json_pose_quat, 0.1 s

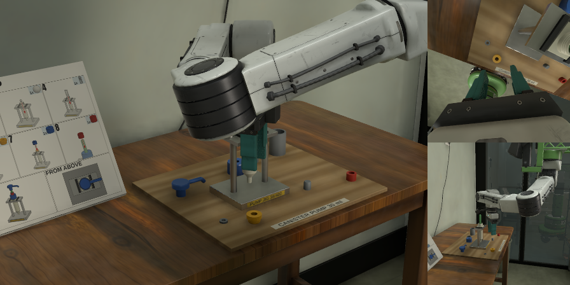R 642 110 141, 0 0 -100, 59 -81 0, 50. Base. Camera -344 849 663, 78 -51 -37, -55 -83 -1
{"arm": {"position": [0.642, 0.110, 0.141], "rotation": [0.001, 0.950, 0.311, -0.001], "gripper": 0.050}, "base": [0.000, 0.000, 0.000]}

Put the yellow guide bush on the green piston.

{"arm": {"position": [0.637, 0.114, 0.089], "rotation": [0.001, 0.950, 0.312, 0.000]}}
